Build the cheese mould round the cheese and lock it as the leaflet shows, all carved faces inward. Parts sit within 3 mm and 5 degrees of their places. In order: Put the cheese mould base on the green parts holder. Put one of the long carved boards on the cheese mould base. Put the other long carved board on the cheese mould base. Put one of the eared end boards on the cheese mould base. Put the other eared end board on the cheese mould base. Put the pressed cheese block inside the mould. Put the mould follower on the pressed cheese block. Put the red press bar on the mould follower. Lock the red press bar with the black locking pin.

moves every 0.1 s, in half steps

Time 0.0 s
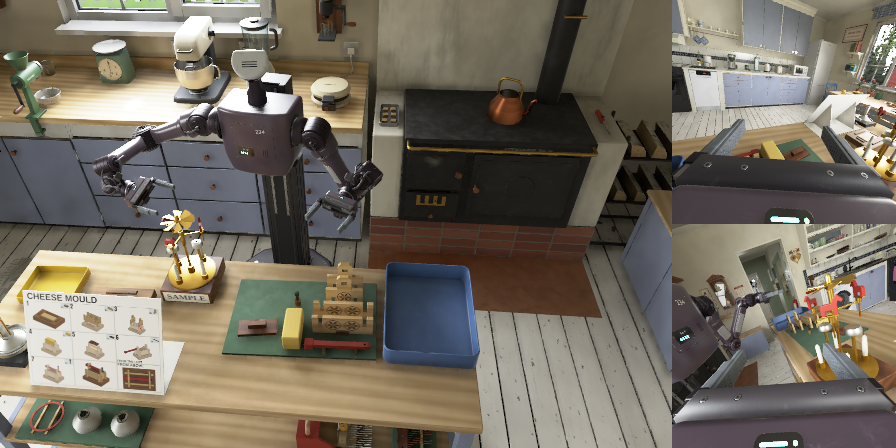C541 R341786620594507468467526409110e298783718 L482771567447507416415496553110e508821674

R501502502 L501502502
R501498502 L501498502
R501490502e499488498 L501490502e503488495
R503480503e499476498 L503480503e502476496
R501470504e499466498 L503472503e502466499
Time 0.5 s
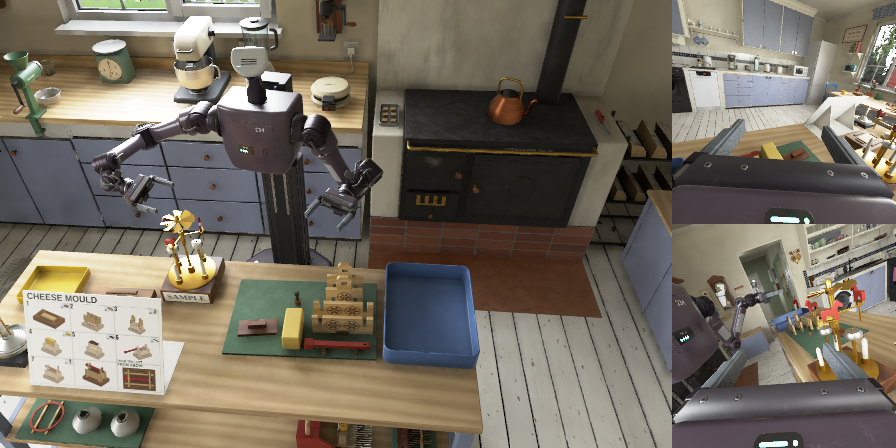C541 R341783620594507468467526409110e298781718 L482768567447507416415497553110e508819673

R501462504e499462498 L501464502e505460496
R501454502e500458497 L501454502e508454491
R501450502e499456496 L501450502e511452488
R501454502e499456498 L501456502e508454494
R503460503e499458498 L503462503e503458497
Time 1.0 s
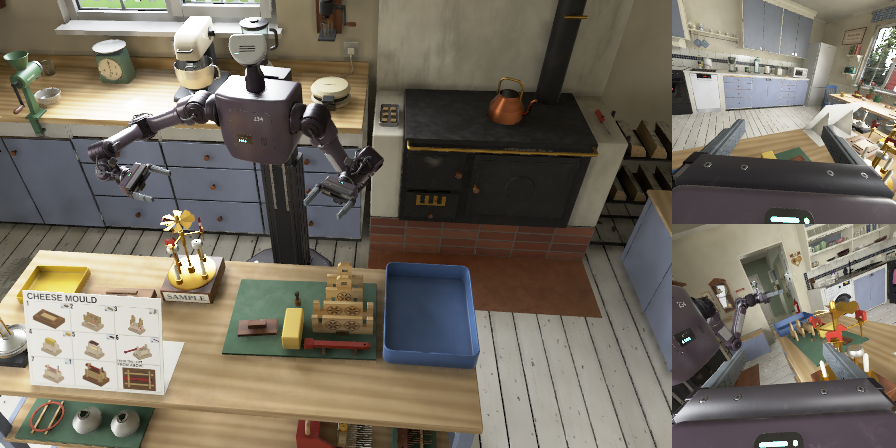C541 R341770620594507468467526409110e298770718 L482754567447507416415496553110e509807673

R503462503e499458498 L501462504e502458496
R501460502e500458497 L500460503e503458495
R501460502e499458496 L501458502e505456493
R500460503e500458497 L501458502e505456493
R500462503e499458498 L503462503e502458496
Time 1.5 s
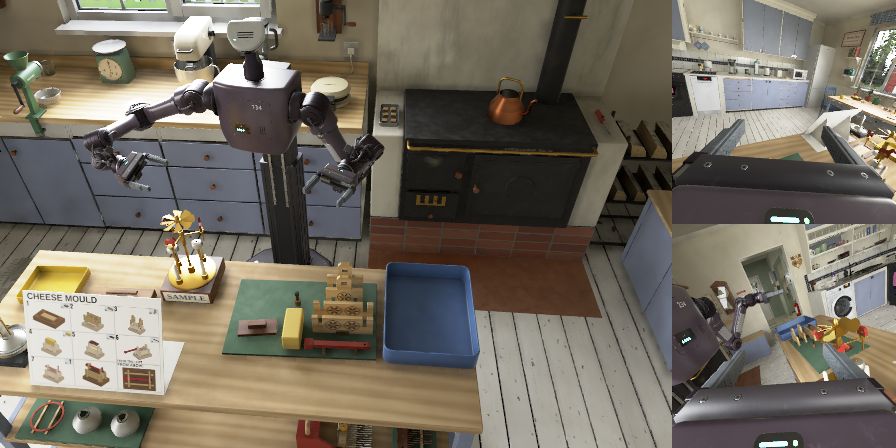C541 R341759620594507468467526409110e298758718 L482744567447507416415496553110e509795672

R503462503e499458498 L503462503e503458497
R503460503e499458498 L501460502e505456496
R501458502e499458498 L501460502e503456495
R501460502e499458498 L501462502e502458496
R501462502e499458498 L503464503e502458496
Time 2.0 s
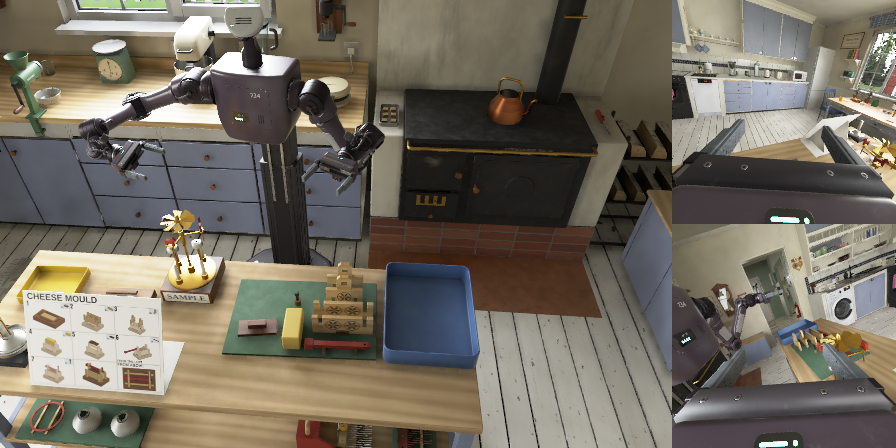C541 R341747620594507467467526409110e298747718 L482731567447507416415497553110e509784672

R503462503e499458498 L503462503e505458496
R501462504e499458498 L501462502e505458496
R501462504e500460497 L501462502e502458496
R501462502e500458497 L503462503e502458496
R501464502e499456498 L503464503e500458497
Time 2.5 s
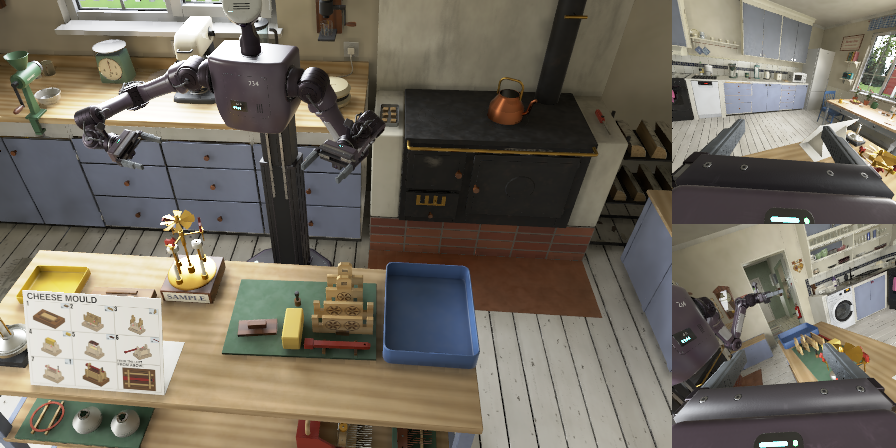C541 R341737620594507467467526409110e298736718 L482721567447507416415497553110e509773673

R503472503e499458498 L501474502e495462504
R503482503e499470498 L500484503e497474503
hold
L501498502
hold
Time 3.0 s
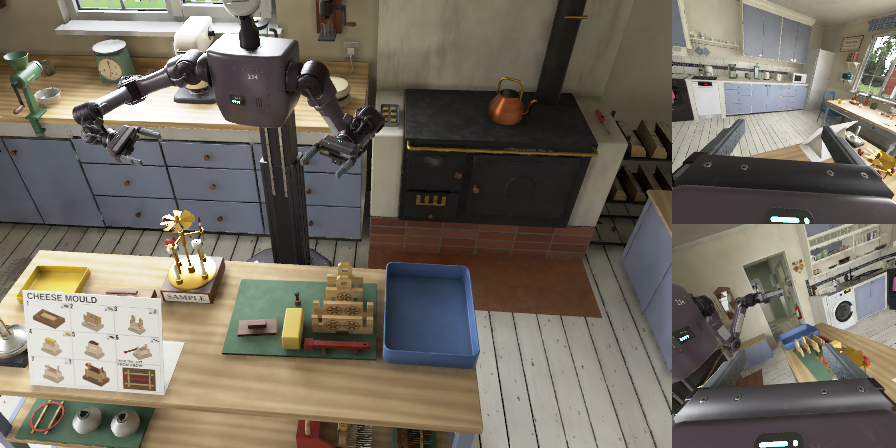C541 R341733620594507468467526409110e298730718 L481717567447507416415496553110e508768674

R501498502
hold
hold
B501496504
B502488511
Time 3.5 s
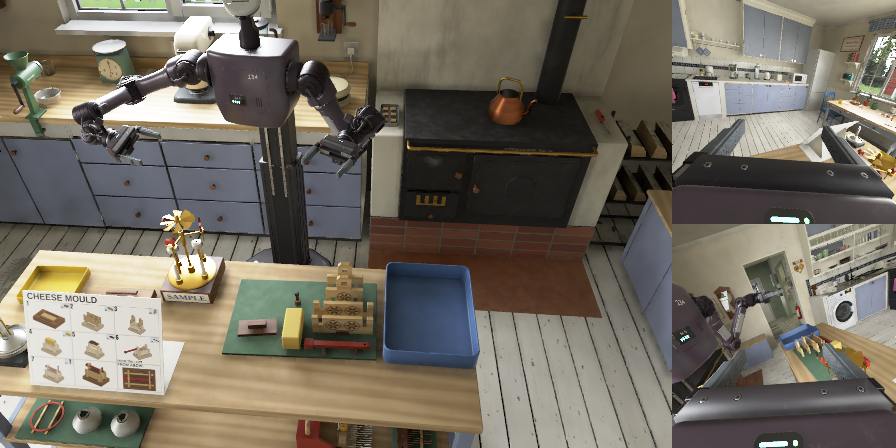C541 R341732619595507468468526409110e297730718 L482717567448507415415496552110e508768674

B504479520
L493500504 B506471529
B507463537
B509456543
B510450548
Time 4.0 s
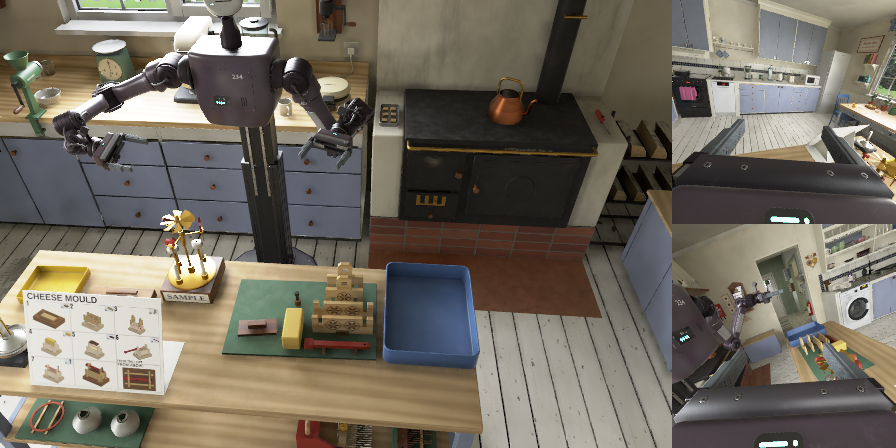C541 R334732611598507479478526406110e279729703 L480717576458507410409496542110e493768685

B512446553
B513443556
B513441558
B513441558
B513442558
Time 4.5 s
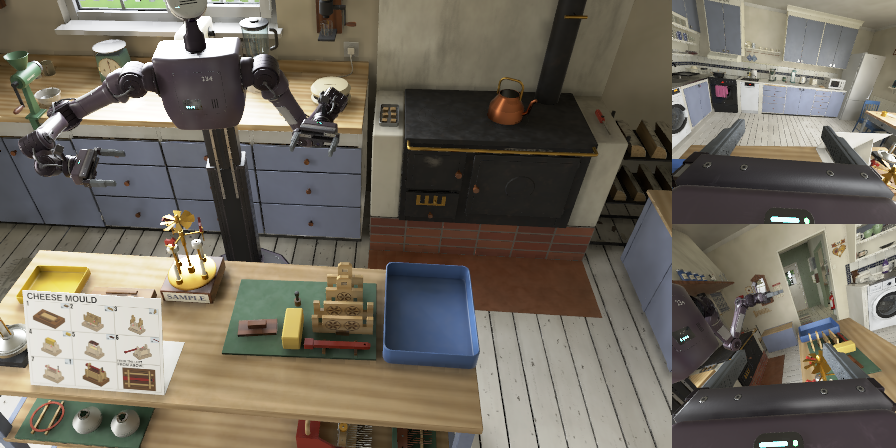C541 R323732591600507503501526403110e251730671 L473717591480507402402497520110e464767699

B512444556
B511446553
B510451547
B509458541
B508465535
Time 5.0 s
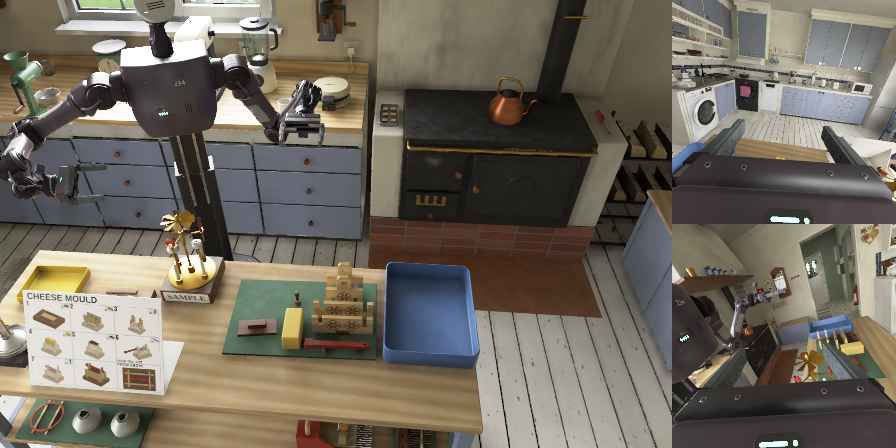C541 R318732575597507521519526405110e232730639 L466717602498507400400497501110e436768707

B506472528
B503480519
B501489510
hold
hold
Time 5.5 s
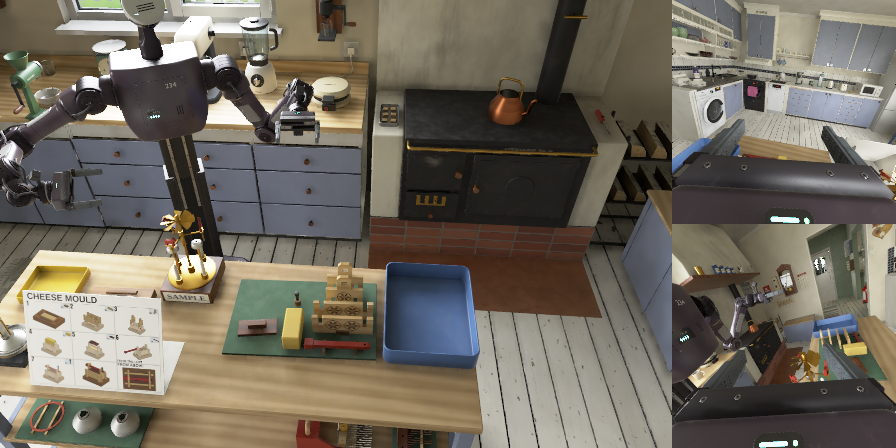C541 R317732570596507526524526406110e227730627 L464717605503507400400497496110e426768709

hold
hold
hold
hold
hold
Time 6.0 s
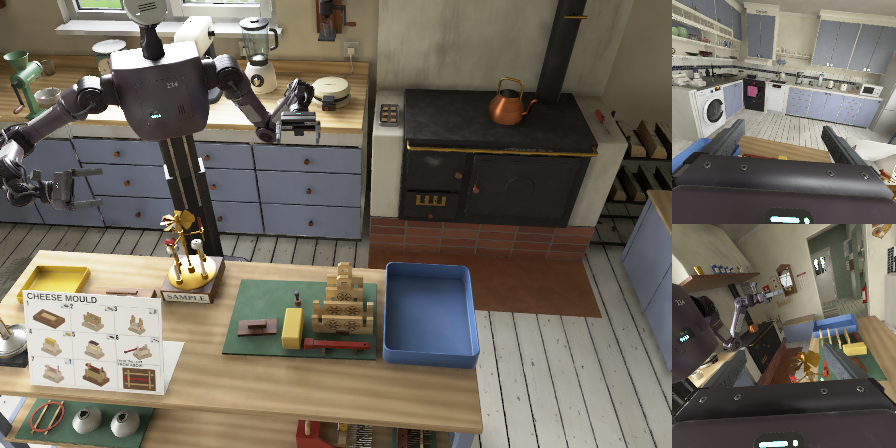C541 R318732570596507526523526406110e227730627 L464717605503507400400497496110e426768708

hold
hold
hold
R501504489497508505460
R498510473495516512460
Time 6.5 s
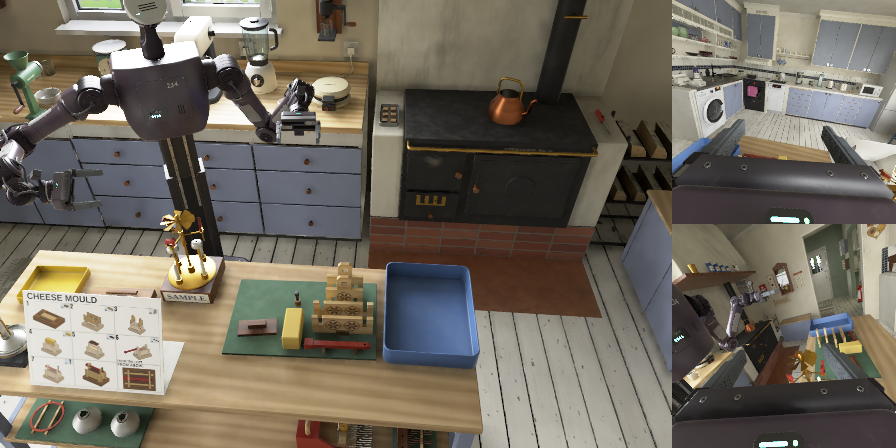C541 R318733568597510522519525405110e227730628 L464717605503507400400496496110e426768708

R497520456494526518460
R497530443492534525460
R497538437493538529470
R496540433494540531500
R494538430497542531500
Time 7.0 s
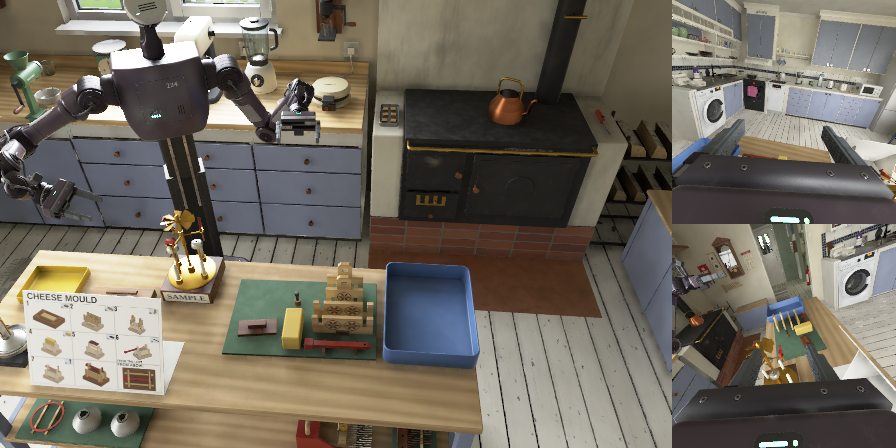C541 R317742551593535489481520404063e227732630 L464717605503507400400497496110e426768708

R493538433503542531500
R492538434504542530500
R492538434506542532500e503476469
R490536435509542529500e508474457
R489536437510542528500e517482449
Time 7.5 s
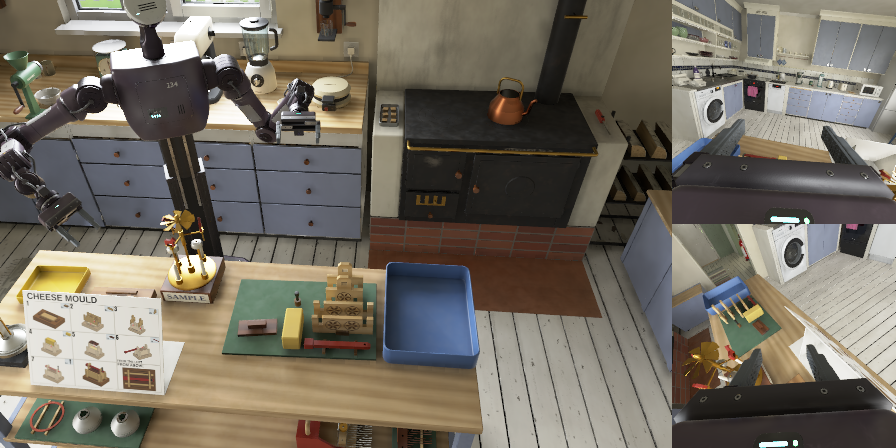C541 R315751534572558462444515418063e228727623 L464717605503507400400497496110e426767708

R486538439515542527500e532498439
R485536442516542526500
R487536443518542524500
R488534445521542525500
R489534446524542522500e574494420
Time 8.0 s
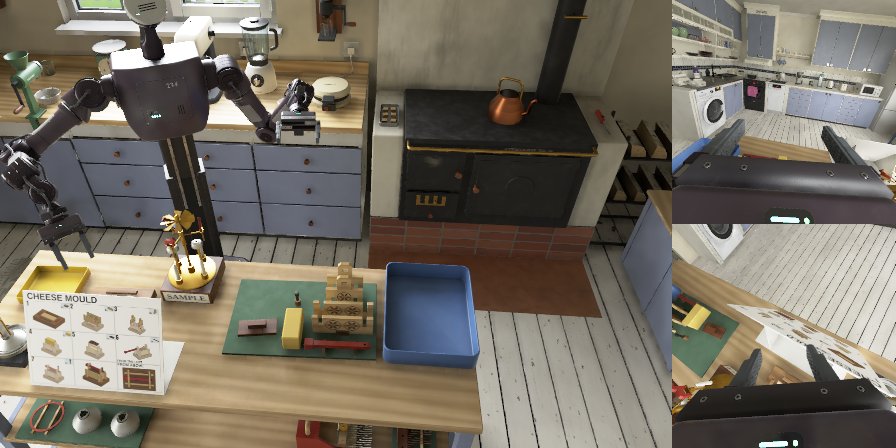C541 R311762515535580452413509452063e241730606 L464717605503507400400497496110e426768708

R490534448524542519500e574474423
R489532449524542516500e576460426
R490530451526542515500e583454431
R491530455526540512500e588448437
R494528458523540509500e596444443
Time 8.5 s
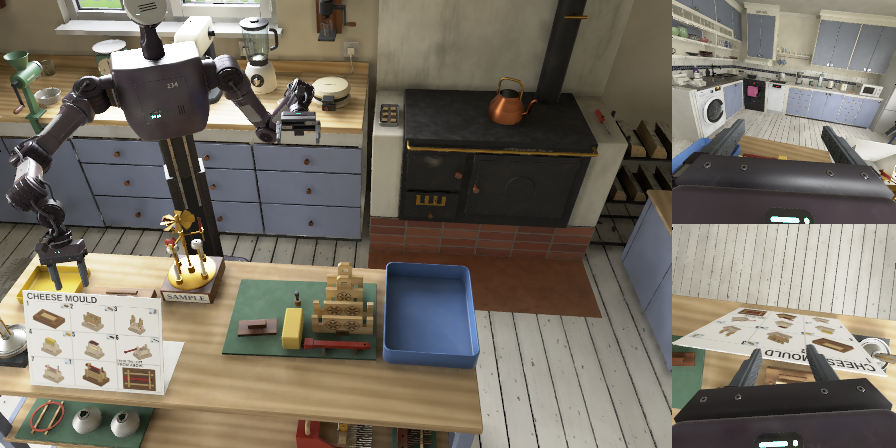C541 R309770502508593463401504487063e262720587 L464717605503507400400496496110e426768709

R493530464522534508500
R496534470519528505500
R496536483513520503500
R497534497504510502500
R497526503
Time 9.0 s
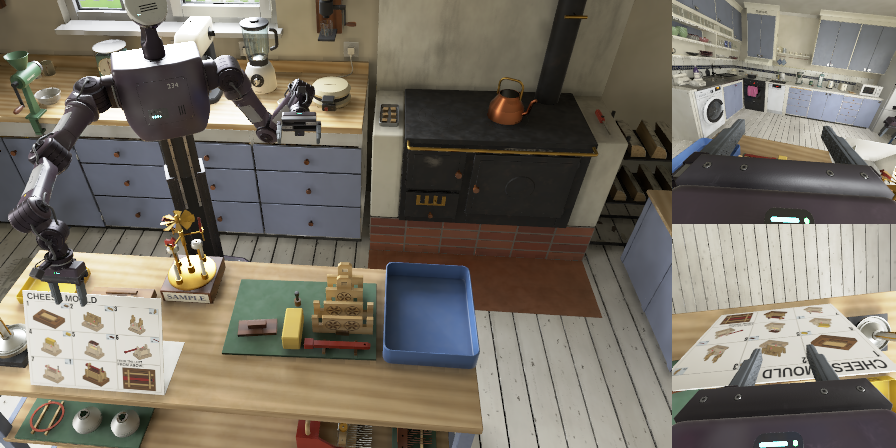C541 R308779494497597477401499511063e282712579 L465717605503507400400496496110e426768709

R497514505
R498508504
hold
hold
hold
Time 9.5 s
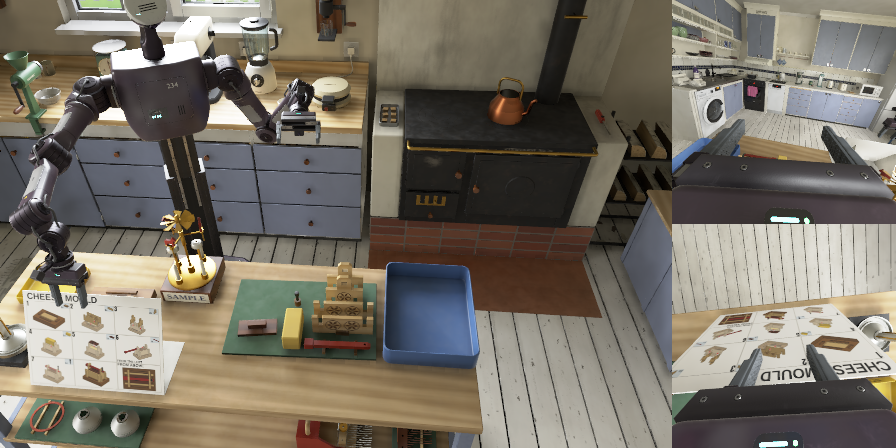C541 R307780494497597476401499511063e282713580 L464717605503507400400496496110e426768709

hold
hold
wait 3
R498502507
R498502510
hold
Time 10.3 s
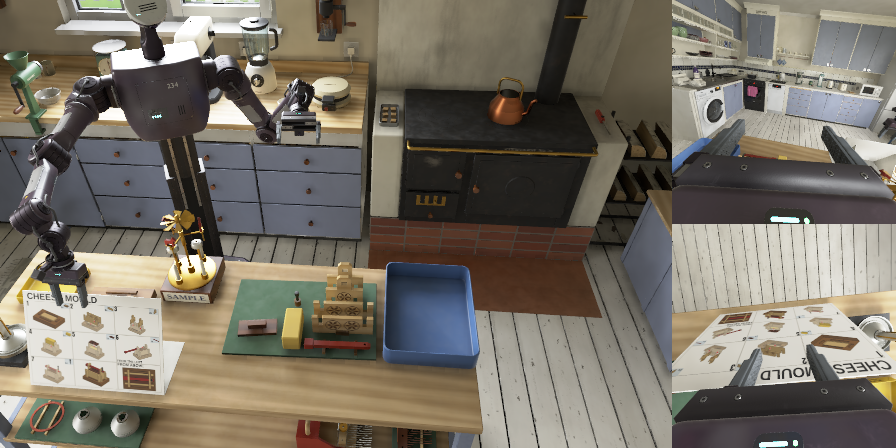C541 R307780495497597476401499511063e281713580 L464717605503507400400496496110e426768709

hold
hold
R498488517497492500500
R496476532494482499500
R491472549492474499500e418512524
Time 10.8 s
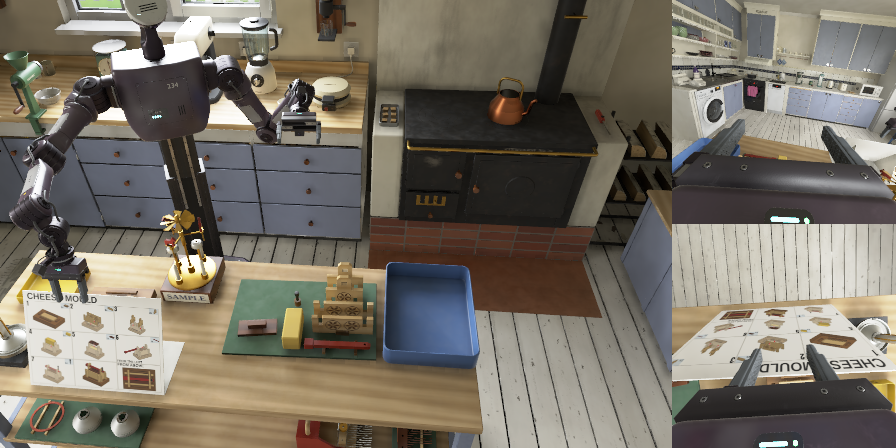C541 R307778497498597475400500506063e274715582 L465717605503507400400496496110e426768709

R489472559489470499500e409506532
R488476567486466499500e403494540
R492482577485460497500e395480552
R492492585486456496500e398478562
R494506586486454493500e407480570
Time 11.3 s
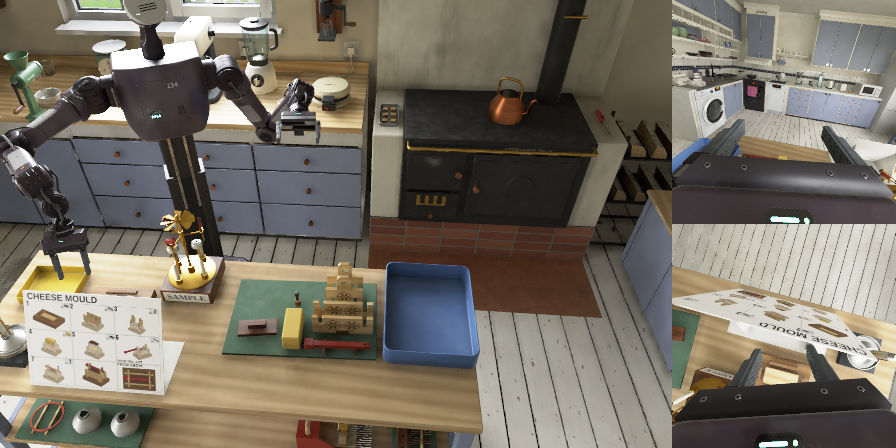C541 R305771517511592463405499470063e246713595 L464717605503507400400496496110e426768709

R496524579487452490500e417484575
R497548565487452490500
R501566548485452489500
R504582536486452486500
R505590527486452486500
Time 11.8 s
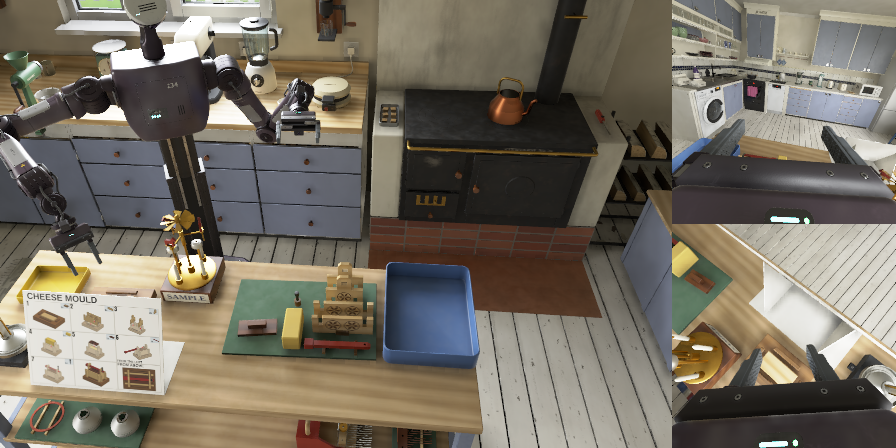C541 R305783532534586461424500435063e229711613 L464717605503507400400497496110e426768708

R503594526487452485500
R502594527490452485500
R502596530490452485500
R500596531490452482500
R501594533493452482500
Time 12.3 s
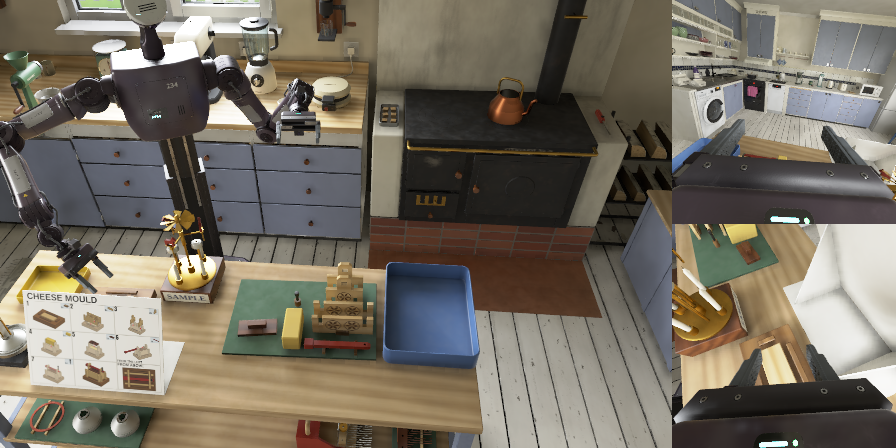C541 R306811541563574477465501406063e230718613 L464717605503507400400497496110e426768708

R502588530494458484500
R501576526497466487500
R501562520498474491500
R502546512499486496500
R499530506
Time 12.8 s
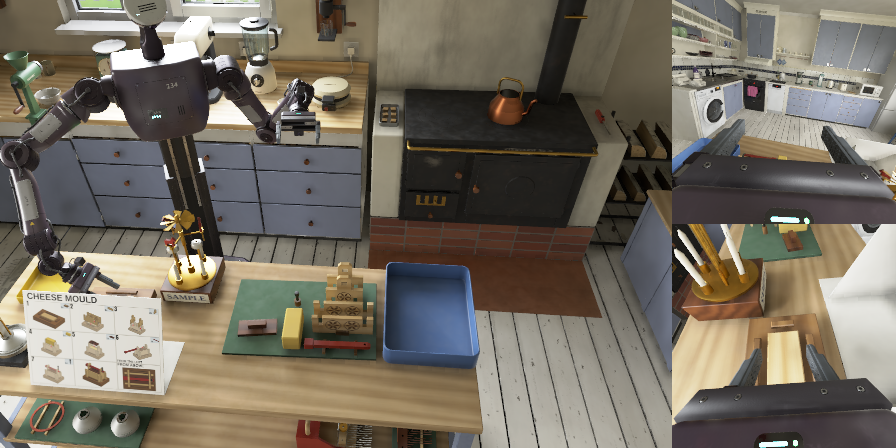C541 R306830546575566496494500400063e241730606 L464717605503507400400497496110e426768708

R498516501
R498508501
hold
hold
R501502502
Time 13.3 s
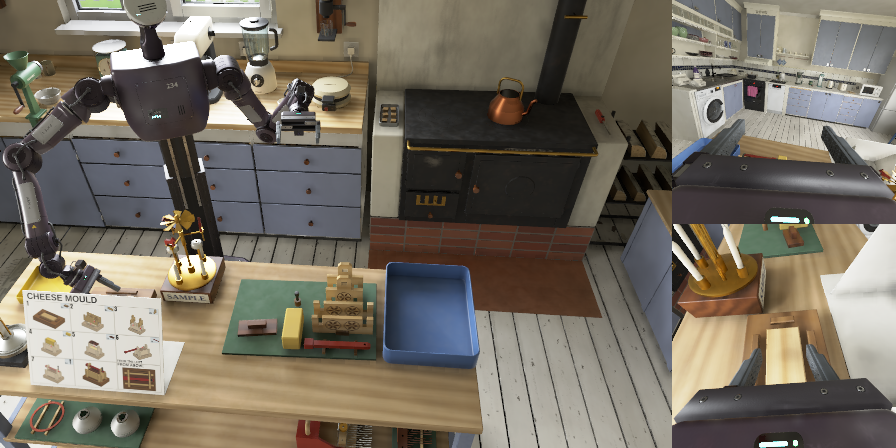C541 R306832546574567496494500400063e242731606 L464717605503507400400496496110e426768708

hold
hold
hold
hold
hold
R501500502
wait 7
R497514503
R495526504
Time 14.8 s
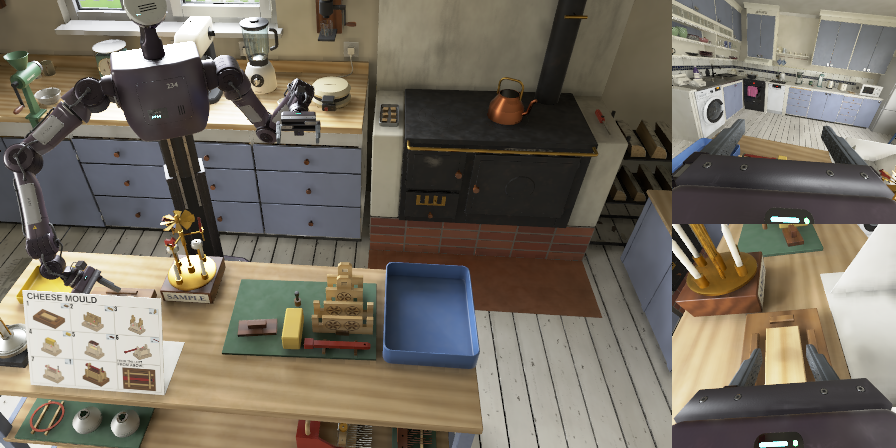C541 R306834546574567496494500400063e242732605 L464717605503507400400497496110e426768708

R498528504
R500522503
hold
hold
hold
R500502500500500500460
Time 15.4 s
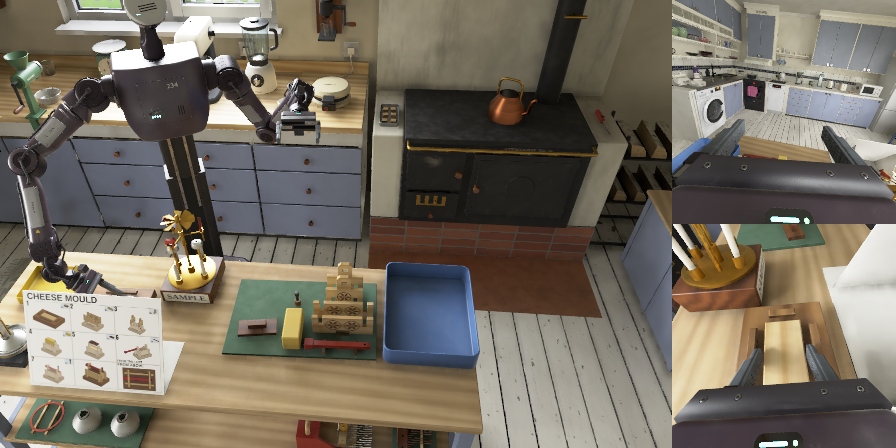C541 R306837547574567496494500400063e245735605 L464717605503507400400497496110e426768708

R500502500500500500460
R501500502500500500460
R500500503
hold
R498502501500500500490
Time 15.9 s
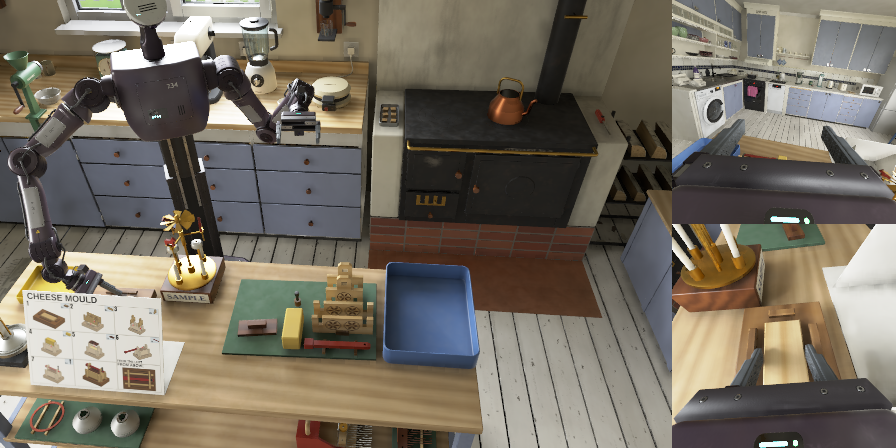C541 R306837546574567496494500400061e245735605 L464717605503507400400496496110e426768708

R498502501500500500490
R498502501500500500490
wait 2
R498480501
R498456501
R503424497497502497500
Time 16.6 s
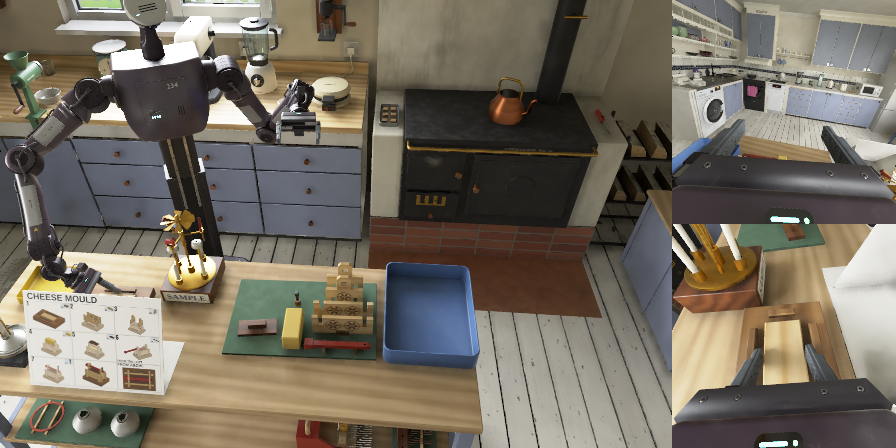C541 R305834546574568496494501400061e242732605 L464717605503507400400496496110e426768708

R503404500497504497500
R502394499499506498500
R503392497499508498500
R506394498500508497500
R505394496499508496500
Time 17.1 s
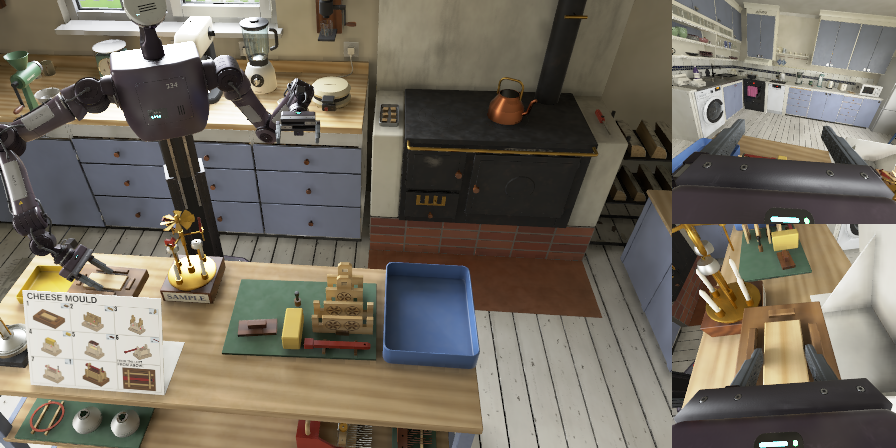C541 R306807546573567491487500401061e230717612 L464717605503507400400497496110e426768708

R503394497497508497500
R502396499499508498500
R503396500499508498500
R504396499499508498500
R504394499499508498500
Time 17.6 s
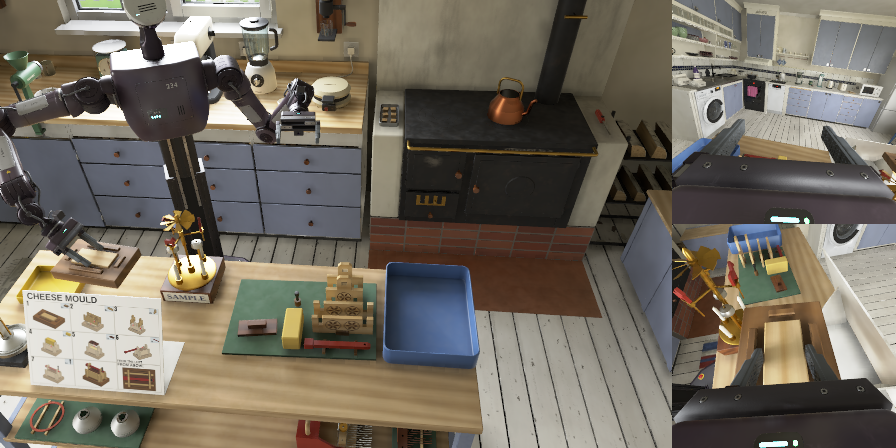C541 R306779545572567484479500402061e224705621 L464717605503507400400497496110e426768708

R503396497499508498500
R502396499499508498500
R502396499499508498500
R502394499499508498500
R503398497499508498500
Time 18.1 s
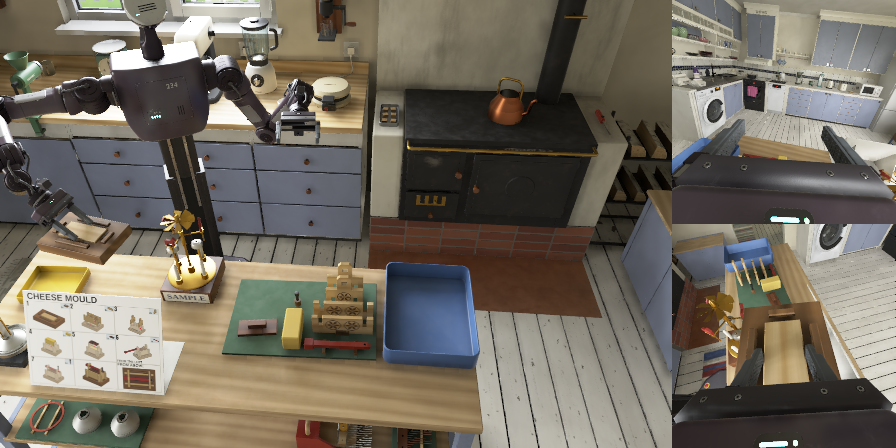C541 R306754544571567479472500404061e221699627 L464717605503507400400497496110e426768708

R511412491497508497500
R518430485497506497500
R522460479499504498500
R520486478499504498500
R514498488
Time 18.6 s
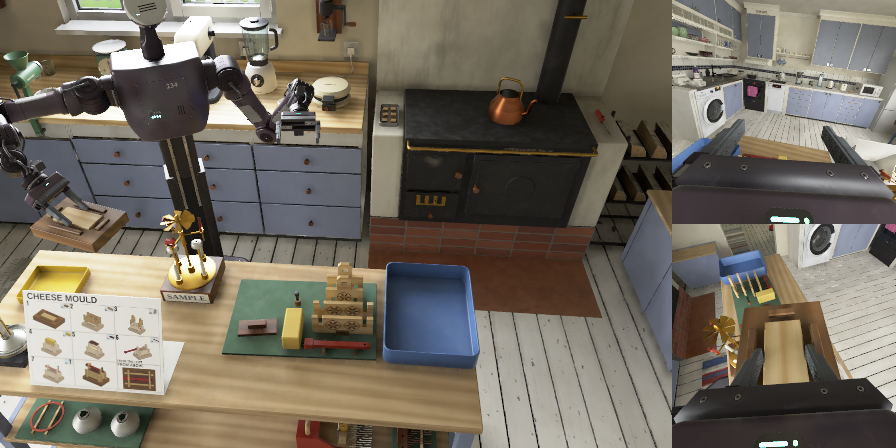C541 R311737539570567474465500406061e223701621 L464717605503507400400497496110e426768708

hold
hold
hold
hold
hold
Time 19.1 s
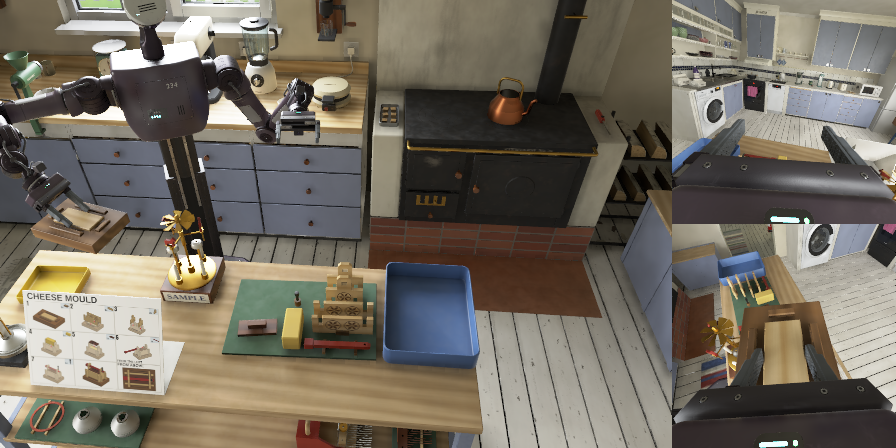C541 R311737538570567474465499406061e223701621 L464717605503507400400497496110e426768708

R503498503
R503498503
hold
hold
hold
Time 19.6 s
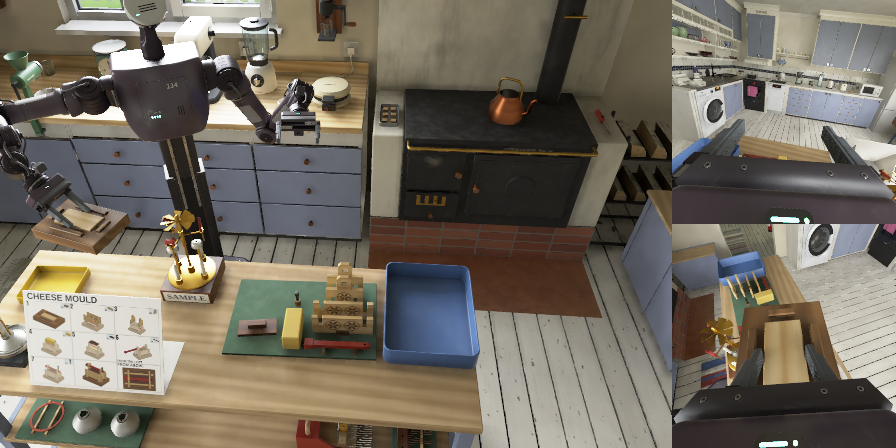C541 R311737538570567474465499406061e223701621 L464717605503507400400497496110e426768708

B501503499
R501496504500500497500 B503509499
B506515498
B508521497
B510528496
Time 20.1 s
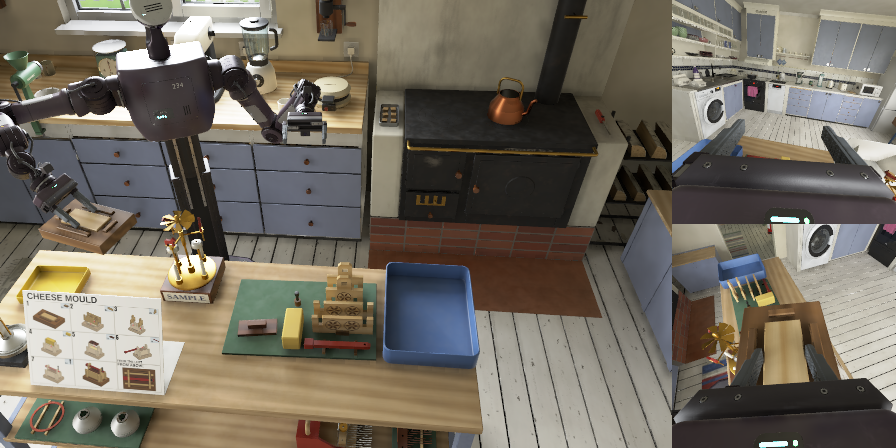C541 R318737538570566473464500407061e230702621 L471717604503507400400497497110e433768708

B512534495
B514538494
B515543493
B517548493
B519552492
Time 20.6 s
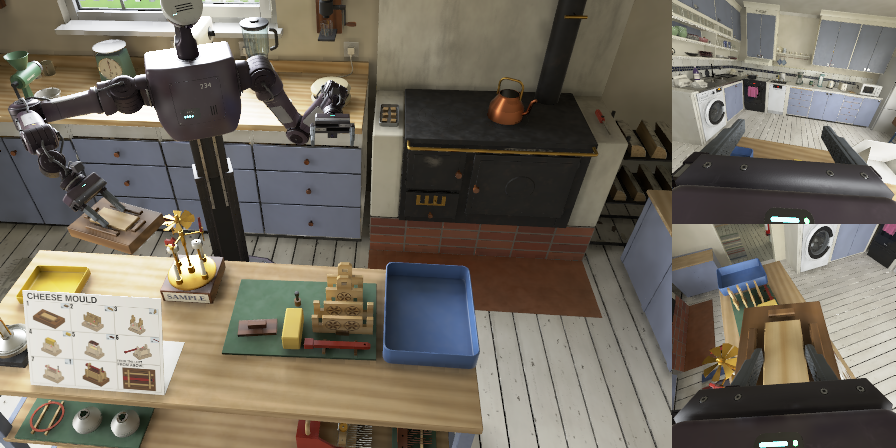C541 R339737539569566472462500407061e252701624 L494717600500507400400497500110e457768705

B521556491
B521559491
B522562491
B523563490
B524565490
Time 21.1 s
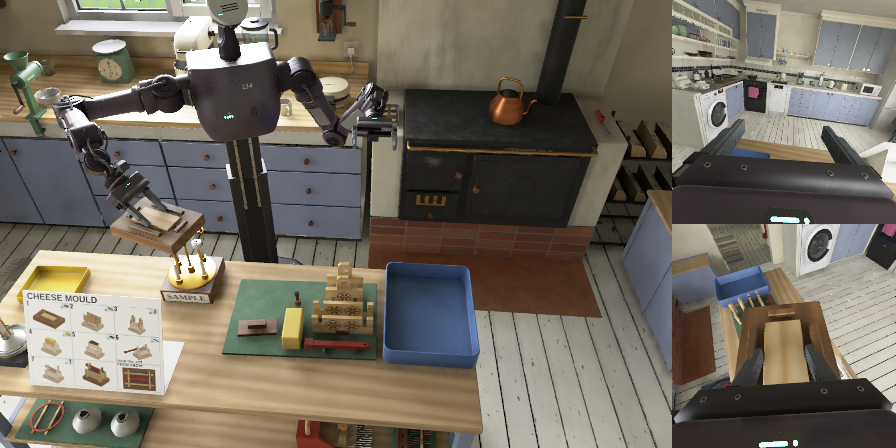C541 R367737538568566469459500409061e284701626 L523717595497507400400497503110e492768700

B525567490
B525567490
B524567489
B524566490
B524564490
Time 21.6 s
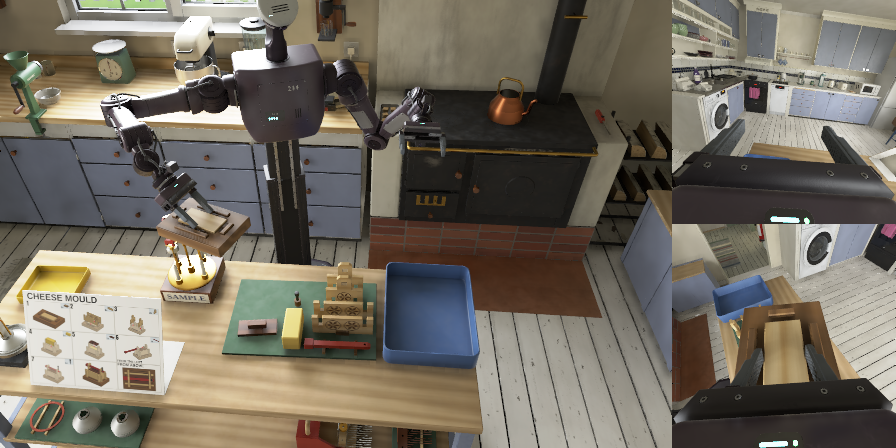C541 R404737536567566467455500411061e321701627 L562717586493507401400496507110e532768693

B523562491
B521560491
B521557491
B520553492
B518550493
